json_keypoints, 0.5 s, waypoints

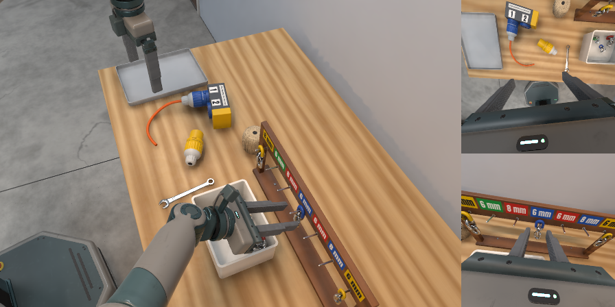R 738 -483 161, 87 -18 -46, -20 -98 0, 43. L 624 -29 319, 0 0 -100, 0 -100 0, 128. Camera 417 -736 900, 34 51 -79, 84 -55 0
{"right": {"points": [633.2, -461.4, 216.3, 743.9, -452.3, 161.1, 731.2, -513.8, 161.2]}, "left": {"points": [624.7, -28.8, 438.9, 624.5, -102.6, 318.7, 624.4, 45.4, 319.0]}}

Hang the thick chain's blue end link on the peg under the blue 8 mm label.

{"right": {"points": [657.0, -468.0, 213.3, 767.8, -458.9, 158.3, 755.1, -520.3, 158.3]}, "left": {"points": [624.6, -29.4, 438.6, 624.4, -103.3, 318.5, 624.3, 44.7, 318.7]}}
